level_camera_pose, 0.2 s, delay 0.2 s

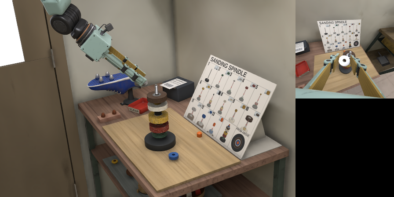R -77 565 1477, 70 71 4, 5 0 -100, 48. Camera 858, -3 41 91, 100 8 0
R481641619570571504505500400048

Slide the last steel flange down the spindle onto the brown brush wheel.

R494637613571571505508500400044
